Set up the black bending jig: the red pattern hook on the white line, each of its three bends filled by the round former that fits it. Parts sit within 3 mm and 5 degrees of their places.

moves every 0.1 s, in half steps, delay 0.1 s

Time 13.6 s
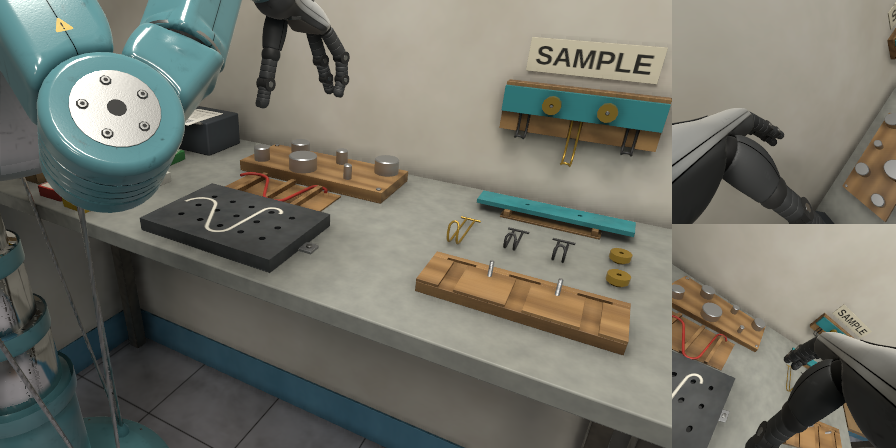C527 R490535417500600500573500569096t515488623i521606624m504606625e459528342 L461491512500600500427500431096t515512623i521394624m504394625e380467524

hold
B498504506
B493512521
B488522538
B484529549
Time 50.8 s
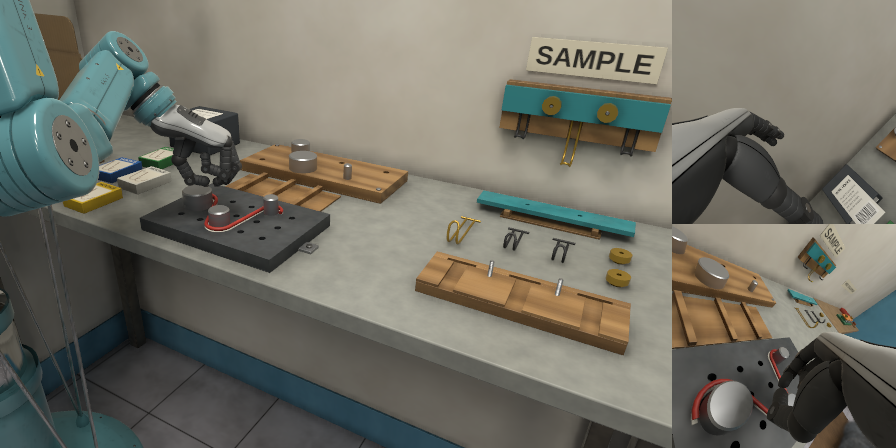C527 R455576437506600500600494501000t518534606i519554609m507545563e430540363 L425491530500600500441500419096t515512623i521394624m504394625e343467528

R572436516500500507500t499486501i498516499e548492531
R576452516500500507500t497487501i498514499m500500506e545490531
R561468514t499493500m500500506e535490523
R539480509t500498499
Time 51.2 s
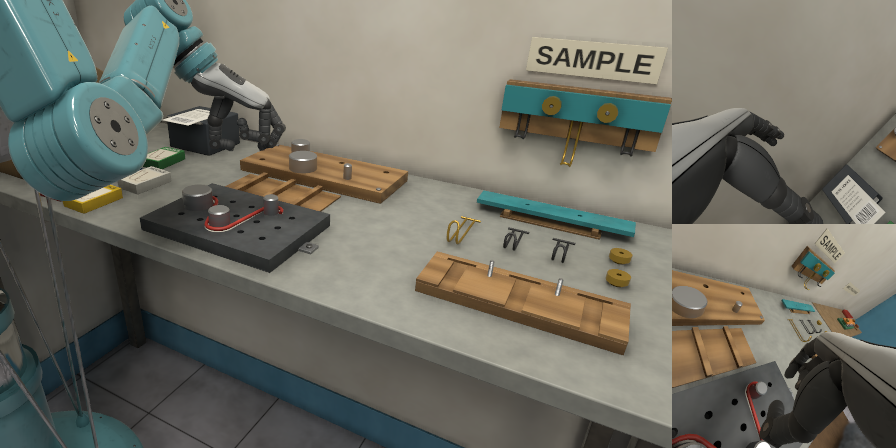C527 R471563441500600500600500501025t515519607i517573608m507544571e441538371 L425491530500600500441500419096t515512623i521394624m504394625e343467528

R519490504500500500500t501501499
Rm500500501
hold
hold
R490506506500504500500
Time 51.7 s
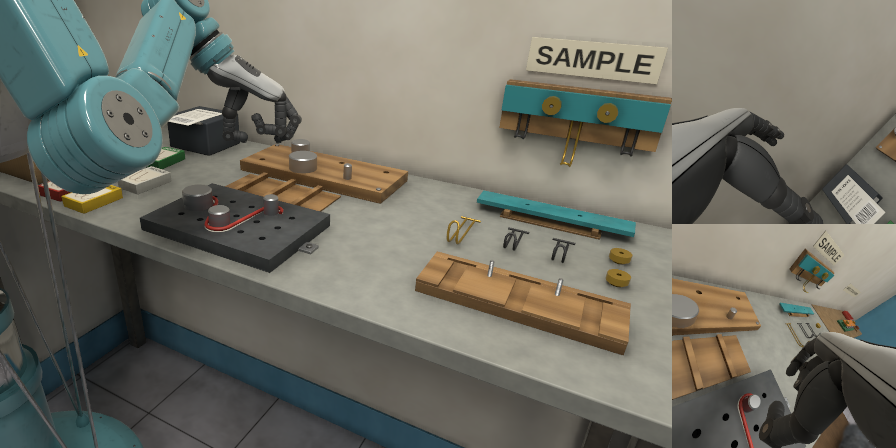C527 R473561441500600500600500501024t516520606i516574607m507544574e443537372 L425491530500600500441500419096t515512623i521394624m504394625e343467528

R481514514500508500500
R465528527501514497500
R451538535500522496500
R444546542499528494500
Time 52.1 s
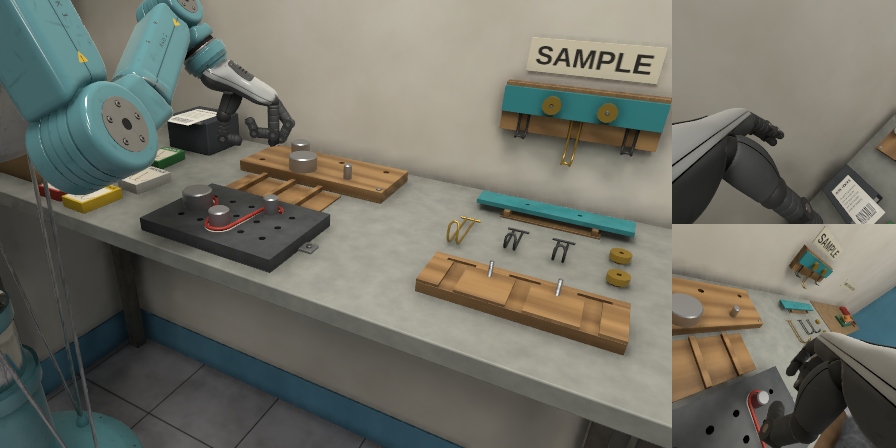C527 R468566445501600500600499493024t516520606i516574607m507544574e437541379 L425491530500600500441500419096t515512623i521394624m504394625e343467528

R444554542499530494500
R455564533499530494500
R469568522500528496500
R482560509501520497500
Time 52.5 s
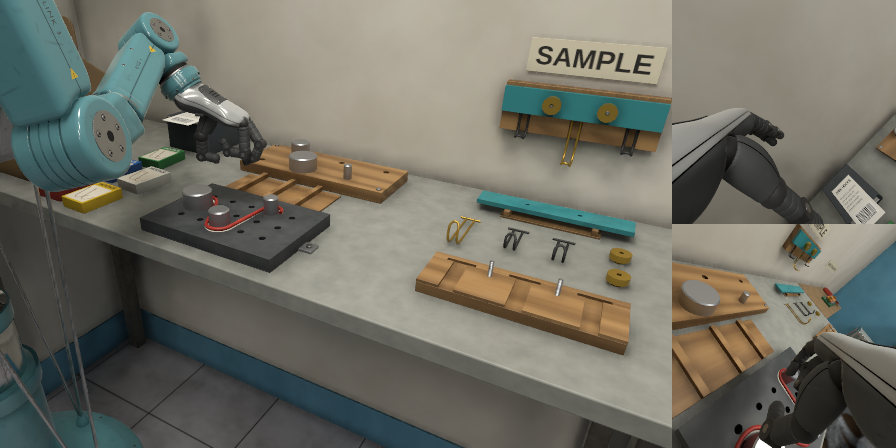C527 R458578453505600498596494472024t516520606i516574607m507544574e426545390 L425491530500600500441500419096t515512623i521394624m504394625e343467528

R494548501501512497500
R499536498
R501528497
R499518494
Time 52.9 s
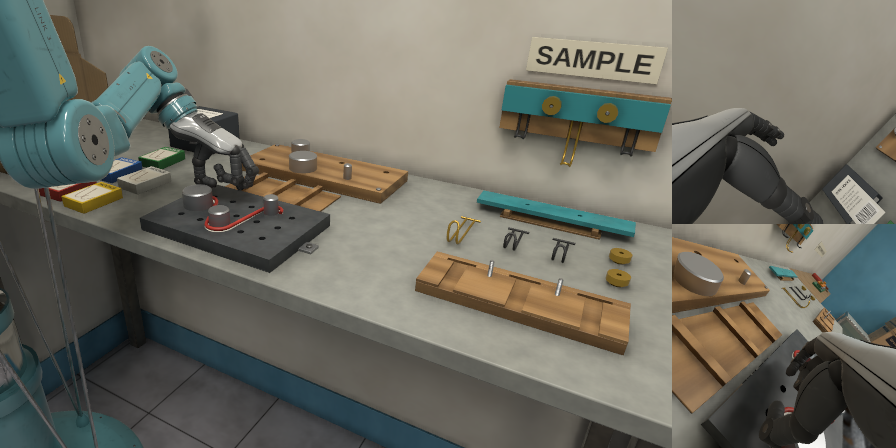C527 R456587453507600497593493464024t516520606i516574607m507544574e423546391 L425491530500600500441500419096t515512623i521394624m504394625e343467528

R496510490
R496504490
R497500492
hold
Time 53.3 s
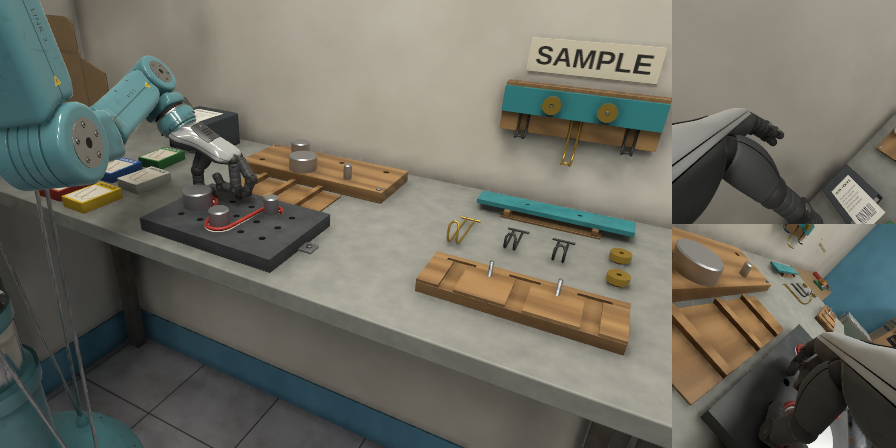C527 R456590452507600498593493464024t516520606i516574607m507544574e422546389 L425491530500600500441500419096t515512623i521394624m504394625e343467528

hold
R500500500
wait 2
R501492506
R505482511
R505460511
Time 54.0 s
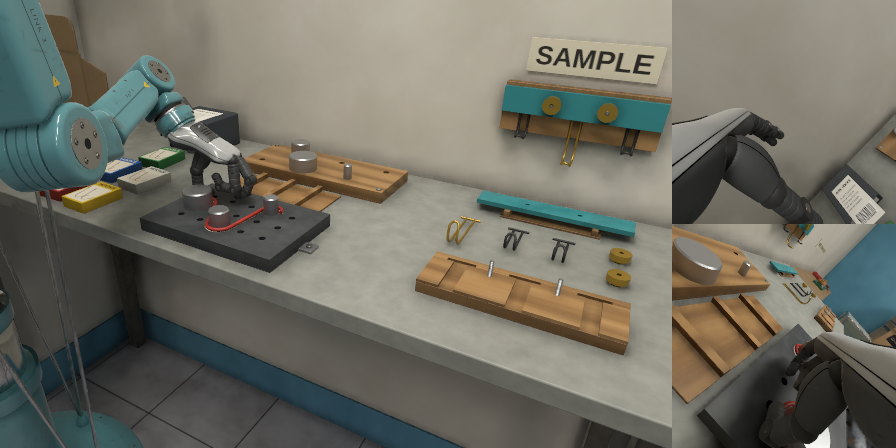C527 R456588452507600498593493464024t516520606i516574607m507544574e422546390 L425491530500600500441500419096t515512623i521394624m504394625e343467528

R506440506
R516426499501496502500e508498509
R533422493500492504500e498500508
R548426486500484507500e506498501
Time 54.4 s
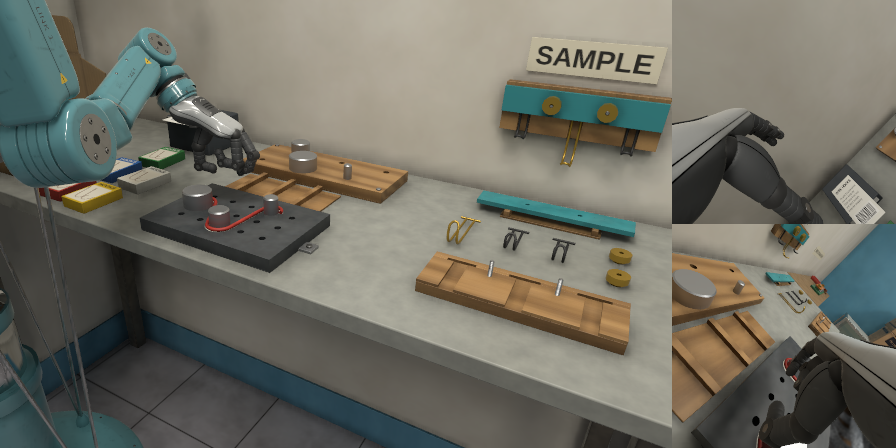C527 R459575453506600498594494466024t516520606i516574607m507544574e423546392 L425491530500600500441500419096t515512623i521394624m504394625e343467528

R555434482501480509500e521496496
R545452486501484506500e523496495
R530470491502490503500e513498499
R514486496e506498501
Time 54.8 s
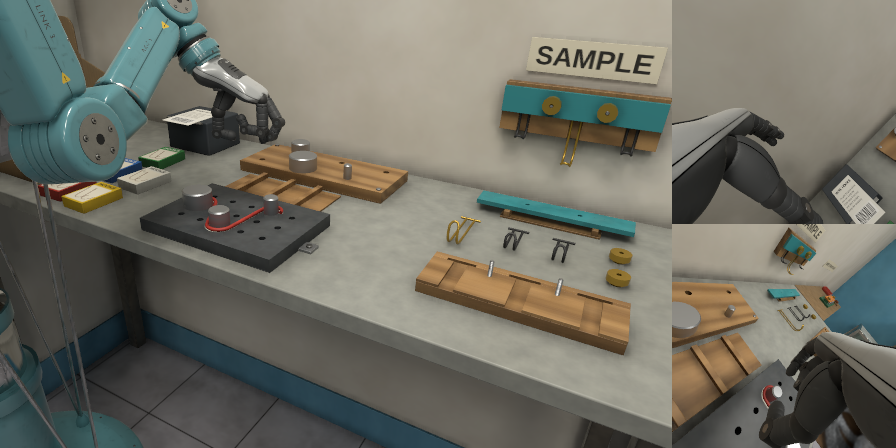C527 R468563450500600500597499477024t516520606i516574607m507544574e427545391 L425491530500600500441500419096t515512623i521394624m504394625e343467528

R504494500
hold
hold
hold
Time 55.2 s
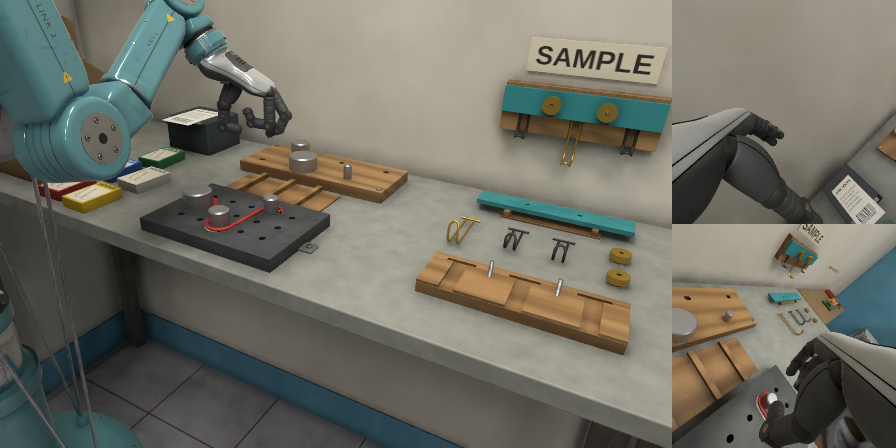C527 R469561450500600500598500478024t516520606i516574607m507544574e427545391 L425491530500600500441500419096t515512623i521394624m504394625e343467528

hold
hold
hold
hold
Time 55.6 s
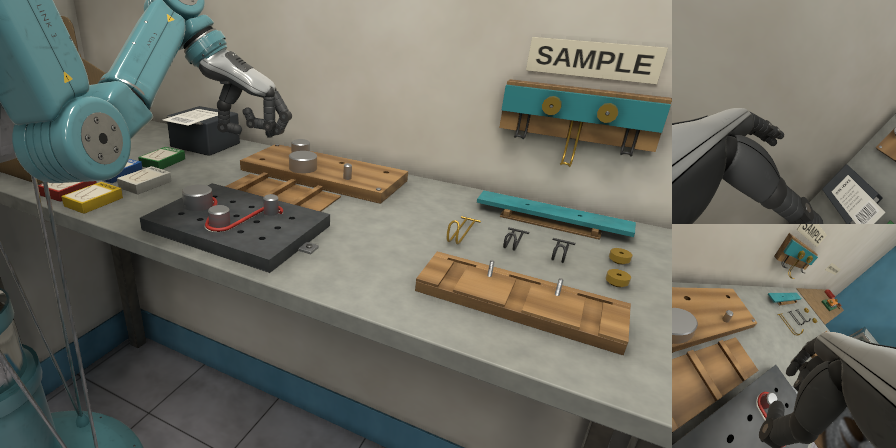C527 R469561450500600500598500478024t516520606i516574607m507544574e427545391 L425491530500600500441500419096t515512623i521394624m504394625e343467528

hold
hold
hold
hold
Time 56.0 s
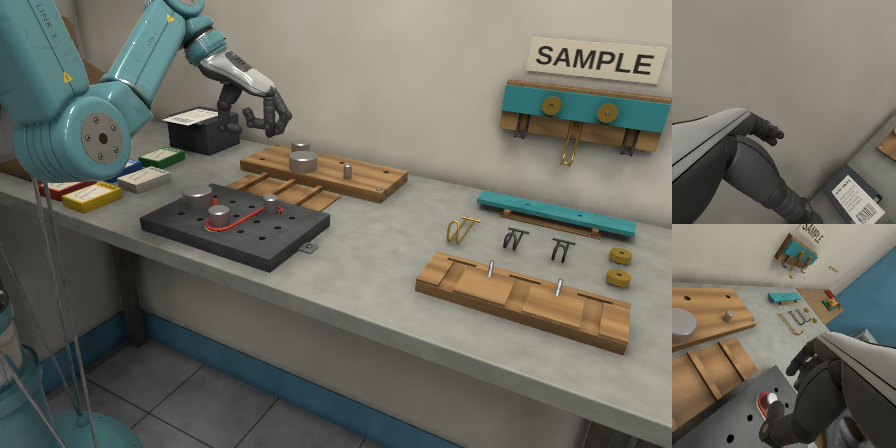C527 R469561450500600500598500478024t516520606i516574607m507544574e427545391 L425491530500600500441500419096t515512623i521394624m504394625e343467528

done
